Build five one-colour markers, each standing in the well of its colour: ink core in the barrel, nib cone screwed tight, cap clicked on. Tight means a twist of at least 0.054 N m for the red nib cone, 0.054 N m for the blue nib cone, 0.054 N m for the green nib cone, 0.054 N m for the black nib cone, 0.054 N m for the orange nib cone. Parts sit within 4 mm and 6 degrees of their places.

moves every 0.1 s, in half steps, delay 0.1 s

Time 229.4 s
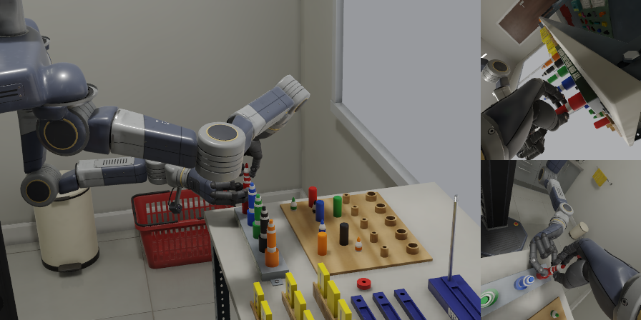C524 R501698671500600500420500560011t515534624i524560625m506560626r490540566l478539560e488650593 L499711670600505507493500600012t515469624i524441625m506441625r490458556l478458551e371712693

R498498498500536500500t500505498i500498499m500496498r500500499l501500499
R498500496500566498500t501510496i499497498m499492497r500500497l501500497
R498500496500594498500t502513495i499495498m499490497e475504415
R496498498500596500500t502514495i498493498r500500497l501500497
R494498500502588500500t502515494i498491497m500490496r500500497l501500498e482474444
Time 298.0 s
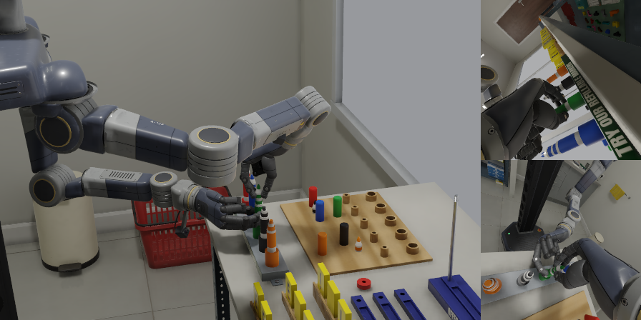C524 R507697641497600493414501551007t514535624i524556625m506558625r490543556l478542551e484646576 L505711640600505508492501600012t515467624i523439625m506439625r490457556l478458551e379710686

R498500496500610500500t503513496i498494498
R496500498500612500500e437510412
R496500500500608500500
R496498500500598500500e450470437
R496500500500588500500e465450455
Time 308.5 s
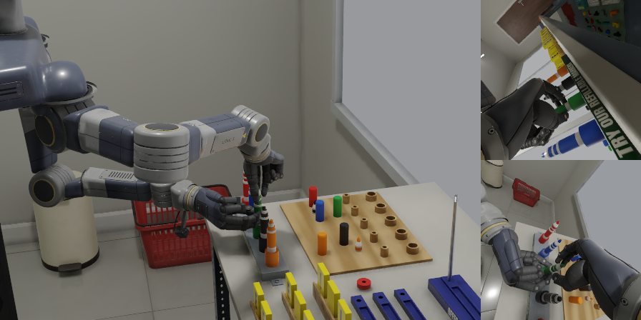C524 R507697640500600499521501598020t515529624i523564625m506564625r490540566l479539559e466633548 L505711640600505508492500600012t515467624i524440625m507440625r490457556l478458551e379710686

R498500502500402500500e550540559
R498500504500396500500
R500498504500394500500e559506588
R498498502498394498500
R496498502498394498500e547486599
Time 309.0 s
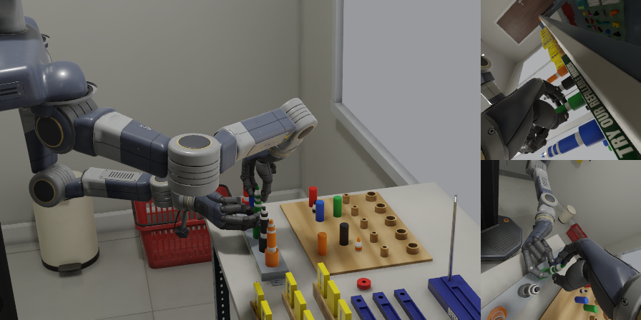C524 R507697640500600501434499575020t515529624i523564625m506564625r490540566l479539559e479642565 L505711640600505508492501600012t515467624i524440625m507440625r490457556l478458551e379710686

R494498502498422500500
R496498502498466500500
hold
hold
hold
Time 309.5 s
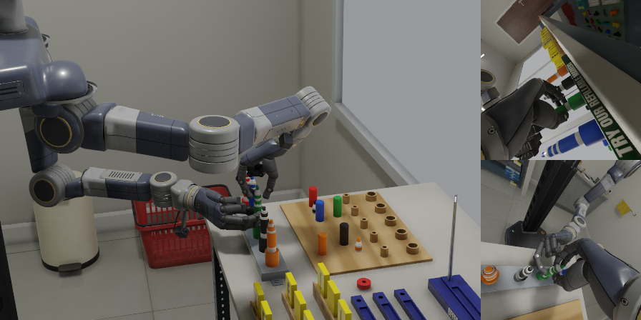C524 R507697641499600500404499529020t515529624i523564625m506564625r490540566l479539559e486641579 L505711640600505508492500600012t515467624i524440625m507439625r490457556l478458551e379710686

hold
Re500518504
R498498500500500498500e498530502
Rt500504500i500497500m500496500e498526502
R498498500500504500500
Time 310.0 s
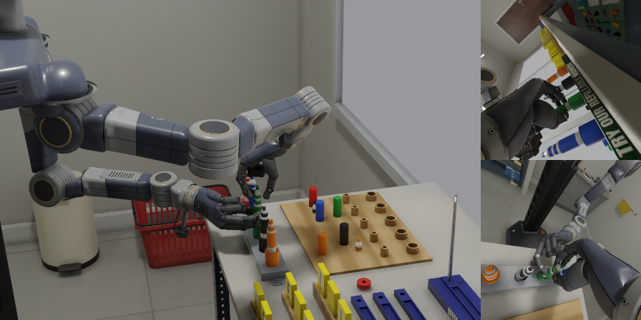C524 R507697641500600500404500529020t515529624i523564625m506564625r490540566l479539559e485644579 L505711640600505508492501600012t515467624i524440625m507439625r490457556l478458551e379710686

R498498502500506500500t500504500m500496500e500494498
R498498502500510500500t500503500i500497500m500496500
R498498500500516500500t500503500
R498498500500526498500i500497500m500501500
R498500498500544498500i500501500m500499499
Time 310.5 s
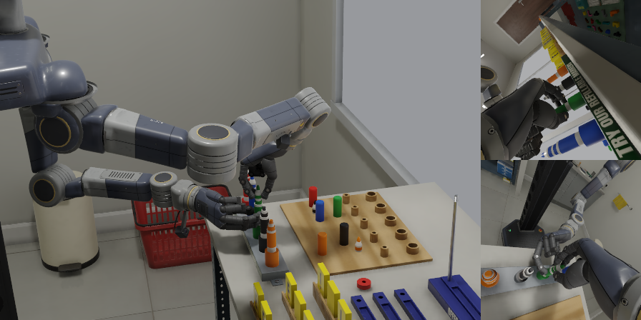C524 R507697641500600500407500537011t515534624i523560625m506559625r490540566l479539559e485645577 L505711640600505508492501600012t515467624i524440625m507439625r490457556l478458551e379710686

R496500498500572500500t501506498i500498499m500496498r500501498l500501499
R496498498500596500500t501508497i499497499m500494498r500500497l501500497
R496498498500604500500t501509497i499496499r500500497l501501497e443514414 Li498511497m499509496
R494498498502602500500t501509497i499495499m500494498r500500497
R494498500500600498500t501510496i499495498r500500497l501500498e444490430
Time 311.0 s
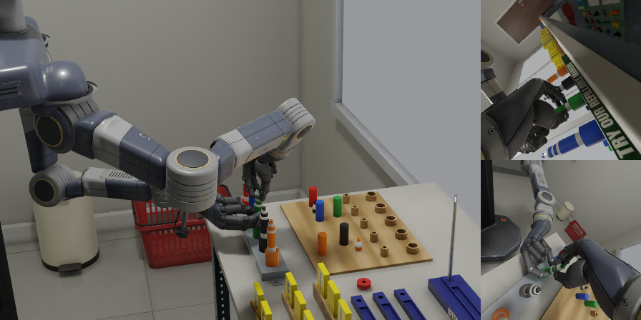C524 R507697640500600499455501589008t515536624i523560625m506558625r490540563l479539557e474649559 L505711640600505508492500600012t515467624i524440625m506439625r490457556l478458551e379710686

R494498502500596498500m499494497r500500497l500500498
R496498502502584500500r500500497l500500498
R496498502502574500500r500501497l500500498e481458477
R496498502500570500500t501509498m500495498l500501498e496434488
R494498502500568500500r500501498l500501498
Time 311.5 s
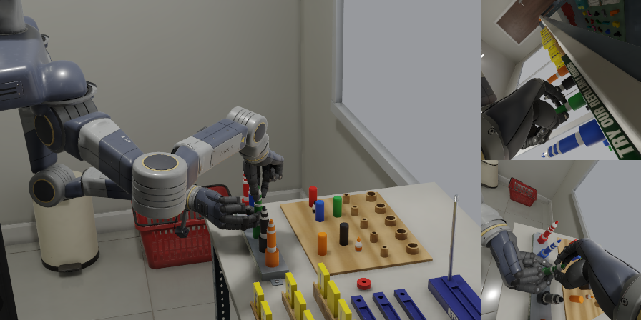C524 R507697640500600500537500593008t515536623i523560624m506558624r490540559l479540554e464643546 L505711640600505508492500600012t514467624i524440626m506439625r490457556l478458551e379710686

R494498502500568500500
R494498502500570500500r500501499l500501499
R496498504500578500500t502510497
R498498504500584500500m500494498r499501499
R500498504500592500500r499501499e560514576 Lt503481494
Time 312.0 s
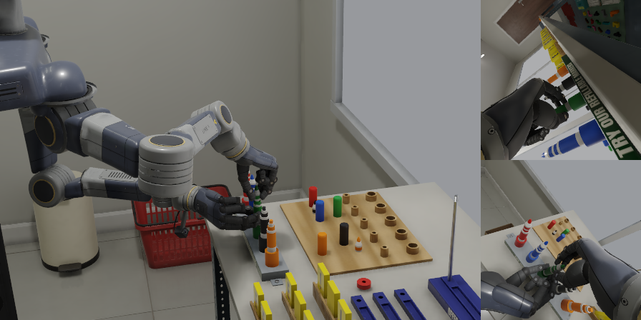C524 R506697640500600500587500549008t515536624i523560624m506558625r490542557l478541551e468637550 L505711640600505508492500600012t514467625i524440626m506440625r490457556l478458551e379710686

R498500504500602500500
R498498506500606500500e563522610
R498500504498604500500e553504610
R498500502498604500500e543466607
R500498500498604500500e531438599
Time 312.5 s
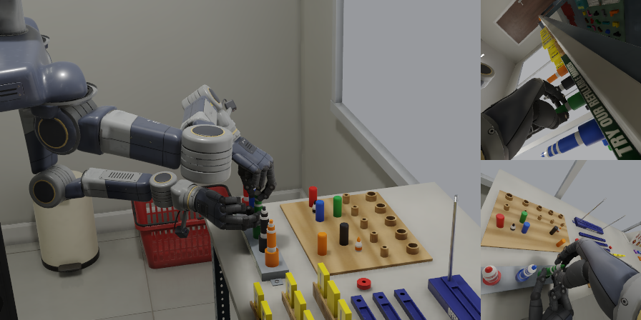C524 R506698641500600501591500458008t516536624i523560624m506558625r490542556l478541551e484642574 L505711640600505508492500600012t515467625i524440626m506440625r490457556l478458551e379710686

R500496500498574502500e516452568
R498496500498532502500t500511496
Rt500510497m500495498
Rt500506498i500497500m500497499
R498498502500500500500m500496498
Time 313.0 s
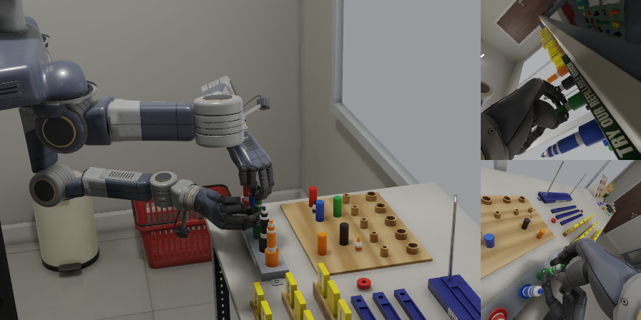C524 R507697641500600500557500418008t515536624i523560624m506558625r490542556l478541551e488633588 L505711640600505508492500600012t515467625i524440626m506440625r490457556l478458551e379710686

hold
R496498502500498500500t500505499i499498499m500498499
R496498500500492500500t500501500i500500499m500499500e498484498
R498498500500484500500t500499500i500502500m500501500e498472494
R496498500500472500500t500498500i500503500m500503500e494466488
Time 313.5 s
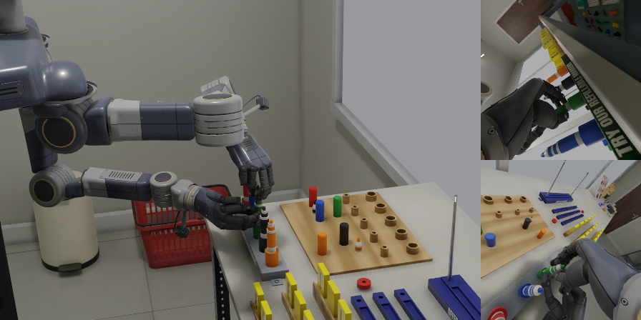C524 R506697641500600500559500419009t515535624i523560625m506558625r490542556l478541551e488631588 L505711640600505508492500600012t515467625i524440626m506440625r490457556l478458551e379710686

R496498500500452500500t500497500i500504500m500504500
R496498500500420500500i500502500e480474441 Lt501481493i498511496m500508496
R496498500500398500500t500498500m500504500r500499501l500499501
R494500498500390500500t500498500r501497503l500499504
R494498496500390500500r500498506l500499503
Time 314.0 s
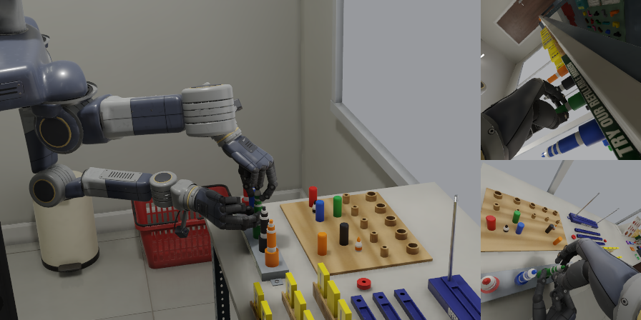C524 R506697641500600499594500467017t515531624i524564625m506563625r490542556l478541551e483623576 L505711640600505508492501600012t515467625i524440626m507440625r490457556l478458551e379710686

R496498498502398500500i500501500l501499506
R498498500502406500500t500499500r500500503
R500498500500420500500r500500502l501499504e454496445
R502496500502434500500r500500502
R500498500502442500500r500500502
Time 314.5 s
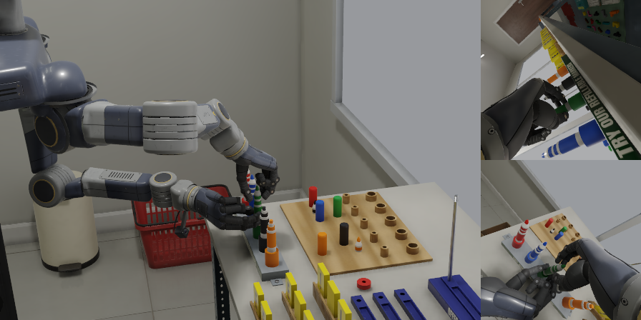C524 R506698640500600499583501556020t515530624i524564625m506565625r490540563l479539558e469621553 L505711640600505508492500600012t515467624i524440626m507440624r490457556l478458551e379710686

R500498498500444500500r500500502
R500498500500444500500
R500498502502442498500
R498498500502442500500
R498498500500440500500
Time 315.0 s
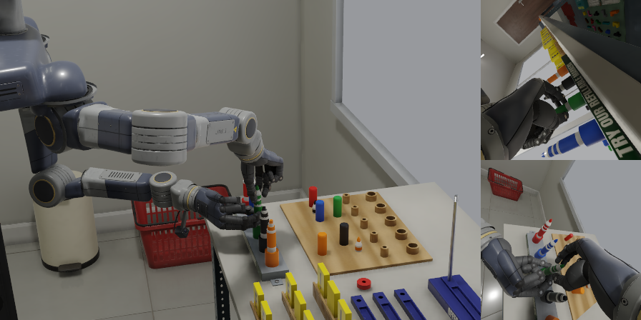C524 R506697640500600500542500591020t515530624i524564625m506565625r490540565l479539559e465626548 L505711640600505508492501600012t515467624i524440626m507440624r490457556l478458551e379710686

R500500502498428498500e523560519
R500500502498412498500
R500500502500400500500e550538559
R498500502500392500500
R498498504498388500500e563502596
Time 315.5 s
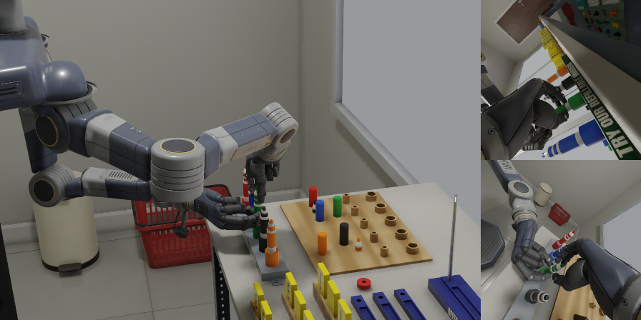C524 R507698640500600500468500595020t515529624i524564625m506565625r490540565l479539559e473641555 L505711640600505508492500600012t515467624i524440626m507440624r490457556l478458551e379710686

R496498504498386500500
R496498504500412500500e541492585
R496498502498458498500
hold
hold
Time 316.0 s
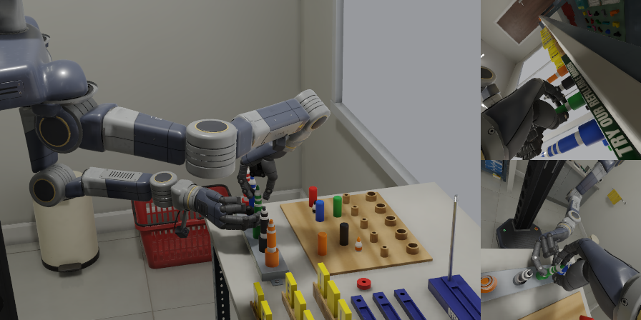C524 R507697641500600500409500541020t515529624i524564625m506565625r490540565l479539559e485641576 L505711640600505508492501600012t515467624i524440626m507440624r490457556l478458551e379710686

hold
hold
R498500502500500500500e500520504
Re498534504
Rt500505500i500496500m500495500e498530504
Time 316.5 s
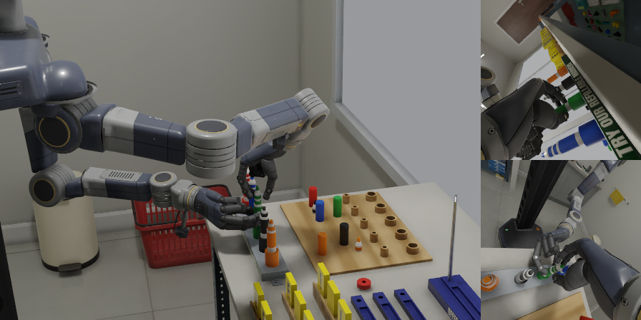C524 R507697641500600500408500540020t515529624i524564625m506565625r490540565l479539559e484643576 L505711640600505508492500600012t515467624i524440626m507440624r490457556l478458551e379710686

R498498500500502500500
R496498500500506500500i500496500m500495500
R498498500500510500500t500504500i500496500m500496500
R498498500500514500500t500501500i500501500m500499500
R498498500500524498500t501505498i499499499m500497498l500500499
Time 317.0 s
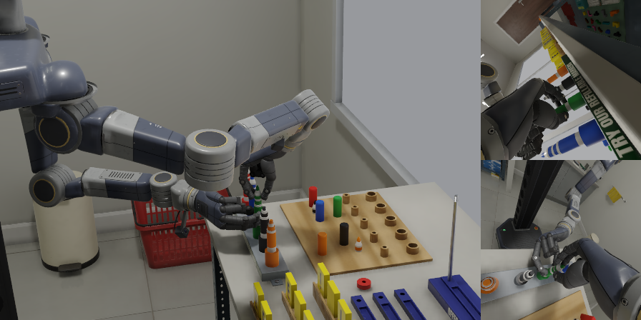C524 R507697641500600500410500544011t515534624i524560625m506559626r490540565l479539559e484647575 L505711640600505508492501600012t515467624i524440626m507440625r490457556l478458551e379710686

R498498498500542498500t501510496i499496498m500495497r500500497l500500497
R498498496500574500500t501509497l501500497e466512437
R496498496500598500500t501507498m499496498r500500497
R494498498500608500500t501508498r500500497l501501498e439506414
R494498500500606500500t501509497i499495499m499495498l500500498
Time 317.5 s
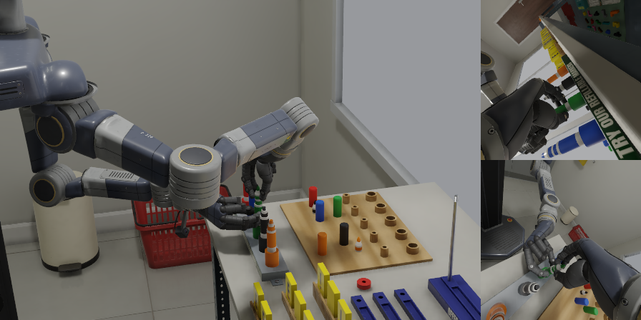C524 R507698640500600499447501585008t515536624i524560625m506559625r490540563l479539557e476650561 L505711640600505507493500600012t515467624i524440626m507439625r490457556l478458551e379710686

R494498500500598498500t501510497m500495498r500500497l500500498e450484441
R496498502502590498500i499494498r500501497l500500498
R496498502502582500500t501510497m500494498l500501498
R494498502500576500500r500501498l500501498
R494498502500574500500e500474496 Lt503481494
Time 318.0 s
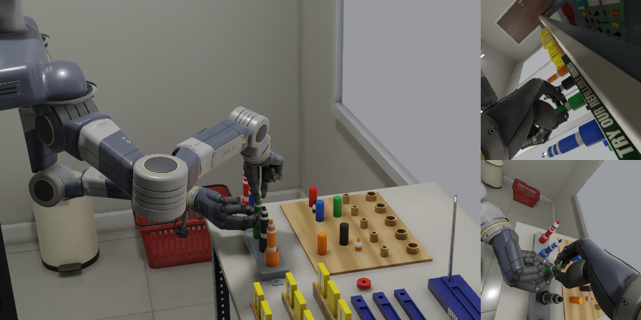C524 R507697640500600500535500594007t515537624i524560625m506558625r490540558l479540553e463645546 L505711640600505508492500600012t515467624i524440626m507439625r490457556l478458551e379710686

R494500502500574500500
R496498504500574500500m500495498r500501499l500501499
R498498504500576500500
R498498504500586500500
R498498504500598500500r499501499e562520578
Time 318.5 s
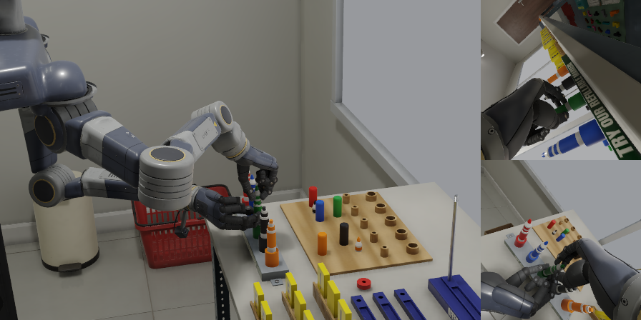C524 R506698640500600499587501549007t515536624i524560625m506558625r490541557l478541551e468643550 L505711640600505508492500600012t515467625i524440626m507440624r490457556l478458551e379710686

R498498504500606498500
R498498504500610498500e563514612
R498500504498610500500e557478612
R500500502498608502500e547440605
R500496500498576500500e526448571
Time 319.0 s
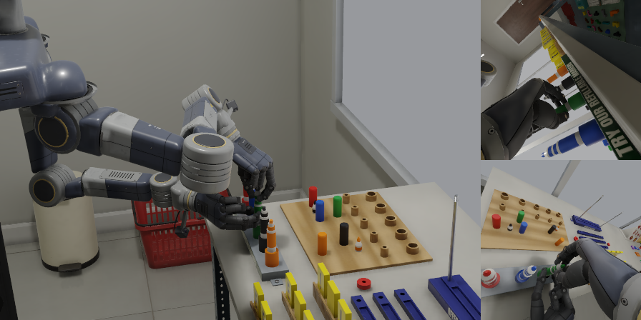C524 R506698641500600501589500453007t515536624i524559625m506558625r490542556l478541551e484645576 L505711640600505508492500600012t515467625i524440626m507440624r490457556l478458551e379710686

R500496500498532500500
hold
hold
hold
hold
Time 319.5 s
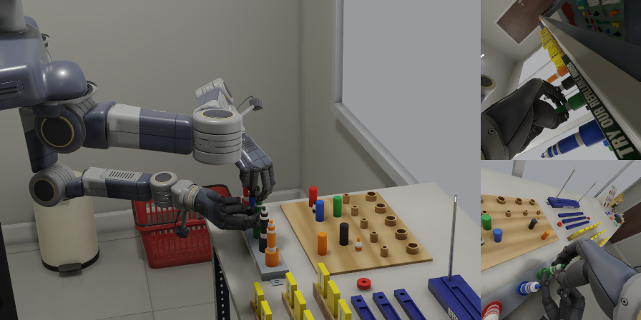C524 R506698641500600500568500426008t514536624i524559624m506558625r490542556l478541551e487639585 L505711640600505508492500600012t515467625i524440626m507440624r490457556l478458551e379709686

hold
R498496502
Lt502481493m499507497
hold
hold
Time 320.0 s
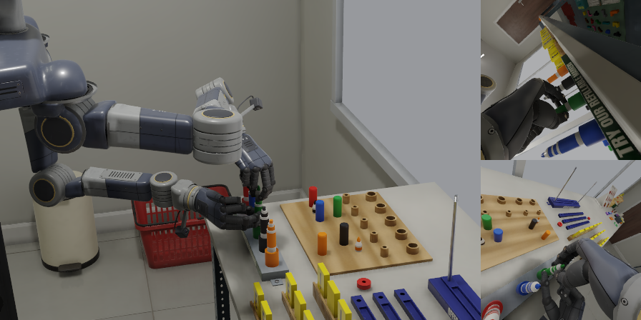C524 R507698641500600500568500426008t514536624i524559624m506558625r490542556l478541551e487639585 L505711640600505508492500600012t515467625i524440626m506439625r490457556l478458551e379709686

R498496500500494500500t501507498i499497499m500497499e500488498
R498496500500486500500t500502500i500499500m500499500e498478492
R496498500500474500500t500499500i500501500m500501500
R496498500500458500500t500498500i500502500m500502500
R496498500500432500500t500497500i500504500m500504500e480476443
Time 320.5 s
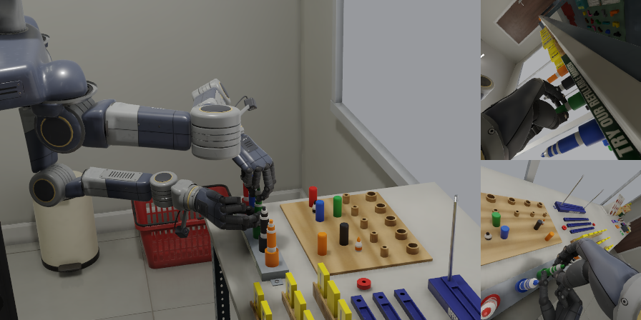C524 R506697641500600500578500438010t514534624i524560625m506559625r490542556l478541551e487636582 L505711640600505508492501600012t515467624i524440626m506439625r490457556l478458551e379710686

R496498500500408500500i500503500e468466421
R494498498500400500500i500499500
R494498498502398500500t500498500i500499500m500502500r500499502l500500502e439478398
R496500500502402500500r501497503l500499504
R496498500500408500500t501498500i500502501r500499506l500499503e444478434 Li497512495
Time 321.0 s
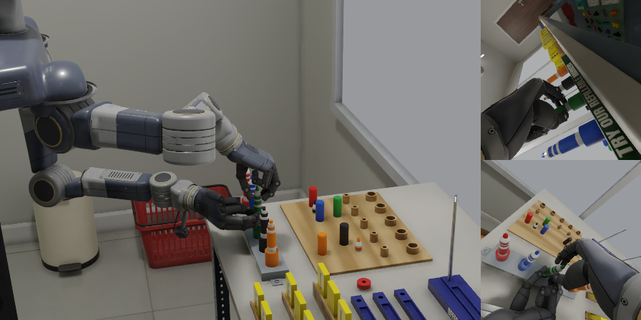C524 R506698640500600499598500521017t514531624i524562625m506563625r490541557l478541552e476629561 L505711640600505508492500600012t515467624i524440626m506439625r490457556l478458551e379710687

R498496500500420500500r500500504l501498503
R500498500502434500500r500500503l501499503
R500498500502440500500r500500502l501499503
R502498498502442500500r500500502
R502498500500442500500r500500502l500500502
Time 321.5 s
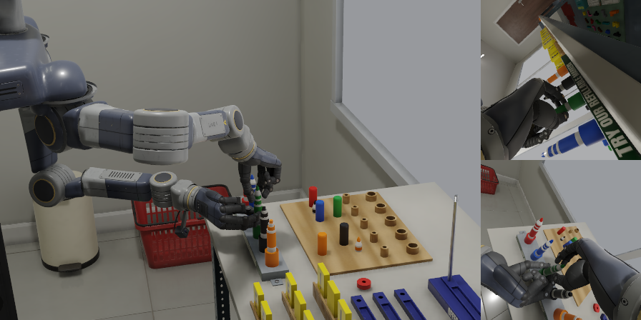C524 R506697640500600499562501579019t515530624i524564626m506564625r490540563l479539557e466623549 L505711640600505508492500600012t515467624i523440625m506439625r490457556l478458551e379710686

R500498502500442500500r500500502e500574490
R498498502502440500500r500500502e502606496
R498498500500428500500e512608516
R498500500498412500500
R498500502500402500500
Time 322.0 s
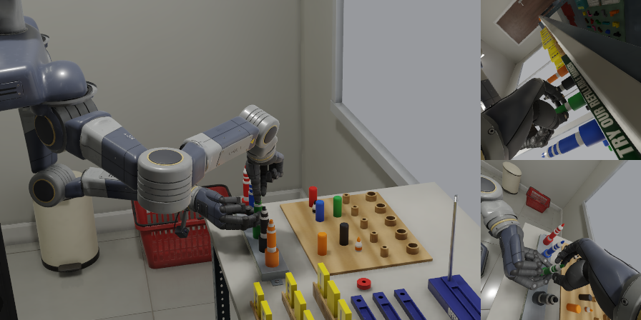C524 R507697640500600500504500600019t515530624i524564626m506564625r490540566l478539559e466643548 L505711640600505508492500600012t515467624i523440625m506439625r490457556l478458551e379710686

R500500504500398498500e556510570
R498500504500398498500
R496498502498398500500e557480588
R494498502498424500500e540472567
R498496502500466498500
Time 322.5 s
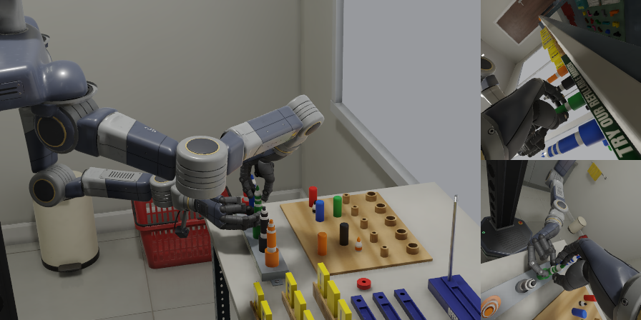C524 R507697641500600500421500562019t515530624i524564626m506564625r490540566l478539559e480647568 L505711640600505508492500600012t515467624i523440625m506439625r490457556l478458551e379710687

hold
R498498498
hold
hold
hold
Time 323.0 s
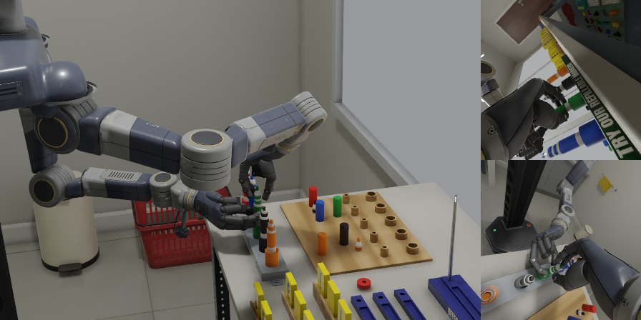C524 R507697641500600500417500555019t515530624i524564626m506564625r490540566l478539559e482645571 L505711640600505508492500600012t515467624i523440625m506439625r490457556l478458551e379710686

R496500500 Lt501481494i499512496
hold
hold
R498500500
hold
Rt500505500i500494500m500495500
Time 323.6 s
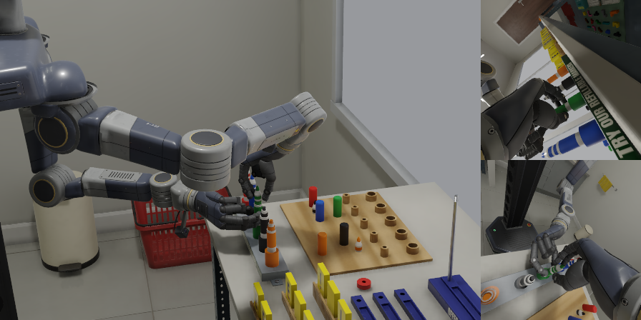C524 R507697640500600500417500556019t515530624i524564626m506564625r490540566l478539559e482645571 L505711640600505508492500600012t514467624i524440625m506439625r490457556l478458551e379710686

R498498500498502500500
R498498500498506500500i500494500m500495500
R498498500500510500500t500502500i500498499m500499499
R496498500500514500500t500505498i499495498m500497498r500500499
R496498500500524500500t501511496i498493497m500495497r500500497l501500497
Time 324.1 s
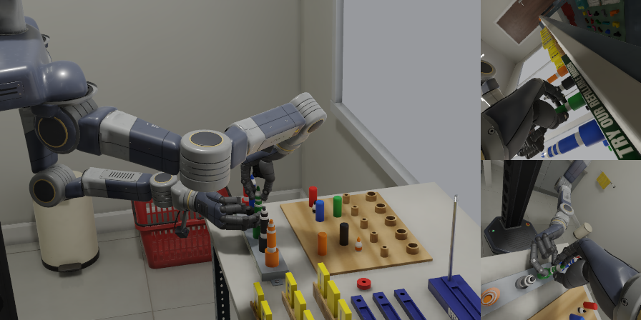C524 R507698640500600500419500559011t515534625i524559626m506559626r490540566l478539559e482645570 L505711640600505508492501600012t514467624i524440625m506439625r490457556l478458551e379710686

R498498500500540498500t502515495i498492497m500493497e481502465
R498498498500570498500r500500497
R496498496500598500500i499492497r500500497l501501498e446500420
R496498496502606500500t502515495i498491497m499492497l501501498
R494498500502602498500t503518493i498490496m499490496r500500497l500500498e448470437
